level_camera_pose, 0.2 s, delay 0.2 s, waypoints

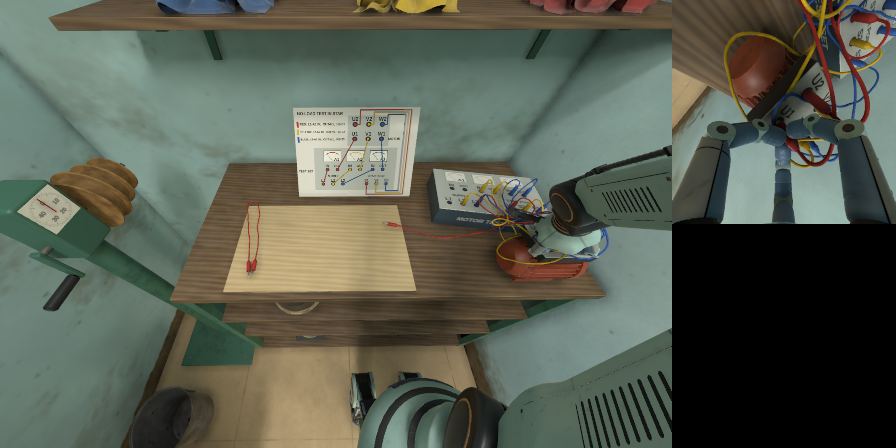R 518 453 280, 53 83 18, 79 -56 27, 5, tips 0 -7 128, 12 5 134, -12 5 133. Base. Camera 1521, 0 80 60, 100 0 0
R629613320553583518579444527005t500500500i500500500m500500500 B500500500

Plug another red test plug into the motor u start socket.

R629614320552584517579445527025t500486505i506506499m494505499 B499500500
